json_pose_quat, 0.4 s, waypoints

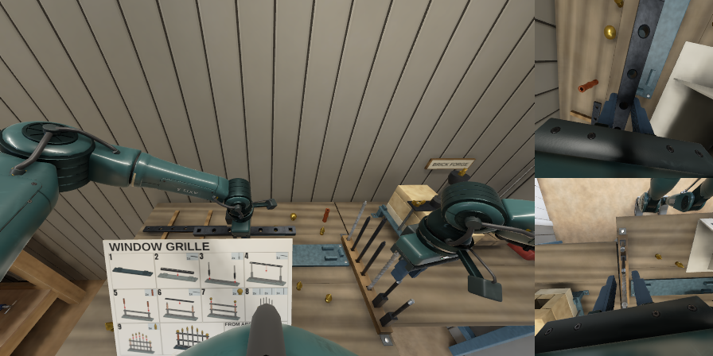R 304 -307 207, 0 0 -100, -19 98 1, 28. L 478 70 125, 22 1 -97, -97 -1 -22, 25. Base. Camera 117 0 613, 80 0 -60, 0 -100 0
{"right": {"position": [0.304, -0.307, 0.207], "rotation": [0.002, 0.097, -0.995, -0.003], "gripper": 0.028}, "left": {"position": [0.478, 0.070, 0.125], "rotation": [0.082, -0.707, 0.698, -0.077], "gripper": 0.025}, "base": [0.000, 0.000, 0.000]}

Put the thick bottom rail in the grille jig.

{"right": {"position": [0.304, -0.307, 0.208], "rotation": [0.002, 0.097, -0.995, 0.005]}, "left": {"position": [0.453, 0.034, 0.089], "rotation": [0.077, -0.704, 0.701, -0.079], "gripper": 0.014}}
